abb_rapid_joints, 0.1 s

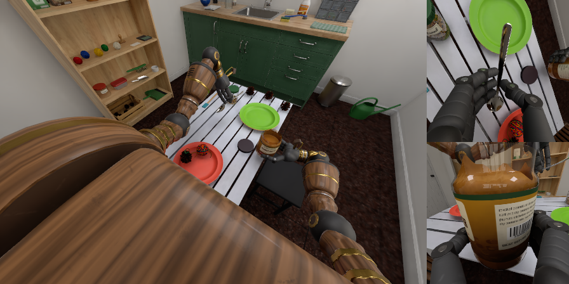R joints 40 -5 36 79 -99 -15, 585 49 88, -26 96 -7, 97 26 0, 83, tips 0 -50 145, 23 52 147, 0 51 147, -23 51 147. L joints 49 21 66 40 -107 63, 700 337 184, 18 -38 -91, -48 -84 25, 3, tips 0 12 145, 23 -8 147, 0 -9 147, -23 -9 148. Torso joints 679. Camera 112 41 673, 49 33 -80, 56 -83 0
T_ROB_R: MoveAbsJ [39.7,-5.4,36.4,79.2,-99.4,-14.7], vmax, fine, tool0;
T_ROB_R: g_MoveTo 83.2;
T_ROB_R: Set_thumb [0.0,-49.6,145.0];
T_ROB_R: Set_index [23.0,51.5,146.6];
T_ROB_R: Set_middle [0.0,51.3,146.6];
T_ROB_R: Set_ring [-23.0,51.1,146.6];
T_ROB_L: MoveAbsJ [48.5,21.0,66.5,40.0,-106.9,62.9], vmax, fine, tool0;
T_ROB_L: g_MoveTo 3.1;
T_ROB_L: Set_thumb [0.0,12.1,145.4];
T_ROB_L: Set_index [23.0,-8.1,147.1];
T_ROB_L: Set_middle [0.0,-8.7,146.6];
T_ROB_L: Set_ring [-23.0,-9.2,147.9];
Set_torso [678.7];

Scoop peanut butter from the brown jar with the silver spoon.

T_ROB_R: MoveAbsJ [39.5,-5.4,37.0,79.2,-99.5,-14.3], vmax, fine, tool0;
T_ROB_R: g_MoveTo 68.4;
T_ROB_R: Set_thumb [0.0,-15.6,139.6];
T_ROB_R: Set_index [23.0,31.5,146.4];
T_ROB_R: Set_middle [0.0,32.2,146.1];
T_ROB_R: Set_ring [-23.0,31.9,146.1];
T_ROB_L: MoveAbsJ [48.4,21.0,69.0,48.4,-107.0,61.8], vmax, fine, tool0;
T_ROB_L: g_MoveTo 0.0;
T_ROB_L: Set_thumb [0.0,4.8,142.3];
T_ROB_L: Set_index [23.0,-4.2,145.2];
T_ROB_L: Set_middle [0.0,-6.1,145.6];
T_ROB_L: Set_ring [-23.0,-4.6,146.3];
